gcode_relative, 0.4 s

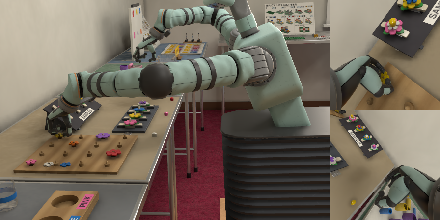R 548 -265 152, 0 0 -100, 98 18 0, 17, tips 14 18 90, 14 60 91, 6 36 62. L 731 259 11, 0 0 -100, -98 21 0, 9, tips 14 -24 90, 15 -53 91, 5 -37 59. Base. Camera 205 1478 453, 15 -95 -28, -99 -14 -4

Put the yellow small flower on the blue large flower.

T1 G91 G1 X0.0 Y0.0 Z0.0 A0.0 B0.0 C0.0 S17.2
T2 G91 G1 X-10.5 Y-14.4 Z29.4 A0.0 B0.0 C0.0 S0.0
T2 M100 (thumb) 0.9 -2.5 0.4
T2 M100 (index) 0.3 1.8 -0.2
T2 M100 (middle) 0.0 -0.1 -2.9
